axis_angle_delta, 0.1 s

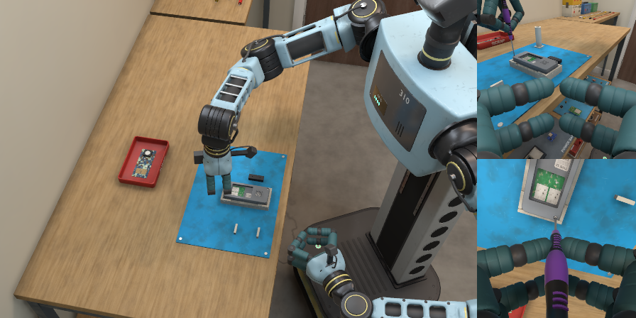R 521 -51 77, 3 0 -100, 19 98 1, 3, tips 18 -10 107, 19 9 107, -19 5 109, -19 -4 109. L 375 142 76, 11 -99 -12, -99 -11 0, 3, tips 19 10 109, 19 -10 109, -19 -10 109, -19 10 109. Base. Camera 707 680 1135, -19 -59 -79, -95 31 0

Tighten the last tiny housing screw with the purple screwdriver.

right position: 0.1 0.0 0.0; rotation: -0.11 -0.81 0.58 0.2; gripper: 0.0; thumb: -0.1 1.0 -0.7; index: 0.9 -1.5 -1.4; middle: 0.0 -1.8 -1.6; ring: 0.0 1.8 -1.7
left position: 0.0 0.0 0.0; gripper: 0.3; thumb: 0.0 0.0 -0.1; index: 0.0 0.0 0.0; middle: 0.0 0.0 0.0; ring: 0.0 -0.1 0.0
